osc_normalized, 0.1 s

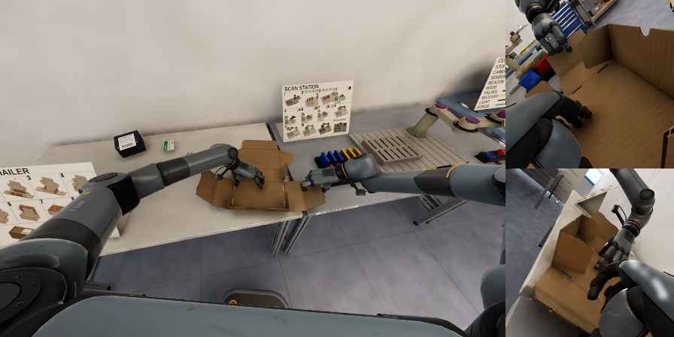R 539 -216 55, 6 19 -98, 5 98 19, 27, tips 17 15 108, 26 73 109, 6 44 75, -13 40 67. L 575 52 16, 1 -4 -100, -3 100 -4, 96, tips 16 13 121, 29 -105 124, 6 -103 124, -18 -107 121. Base. Head 4 50. Camera 124 5 666, 65 4 -76, 6 -100 0

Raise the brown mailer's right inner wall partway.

[-0.002, 0.012, 0.022, -0.017, -0.028, -0.001, 0.50, 0.000, 0.000, 0.000, -0.001, -0.012, 0.000, 0.000, 0.000, 0.000, 0.000, 0.000, 0.000, 0.000, 0.000, 0.000, 0.000, 0.000, 0.000, -0.99, 0.000, 0.000, 0.000, 0.000, 0.000, 0.000, 0.000, 0.000, 0.000, 0.000, 0.000, 0.000, 0.000, 0.000, 0.000, 0.000, 0.000]
